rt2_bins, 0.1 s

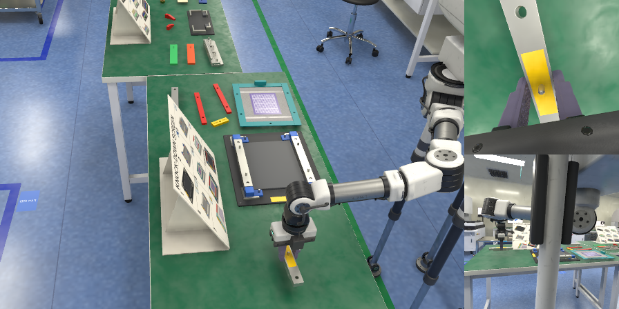R 774 317 863, 1 0 -100, -100 -6 -1, 27. Base. Camera 1099 1073 1905, -15 -74 -65, -99 16 5

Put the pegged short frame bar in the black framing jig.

0 125 120 137 128 128 142 222 128 128 128
